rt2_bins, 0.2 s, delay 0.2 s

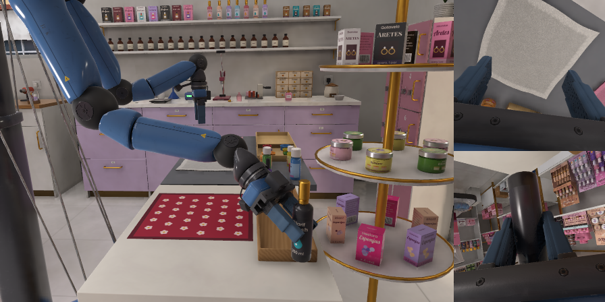R 598 -524 104, 46 -70 -55, 84 55 0, 37. L 511 300 196, 0 0 -100, 0 100 0, 94. Base. Camera 348 -1055 407, 19 95 -25, 98 -20 -2

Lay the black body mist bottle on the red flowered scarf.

0 112 154 124 155 132 118 182 128 128 128 128 128 128 0 128 128 128
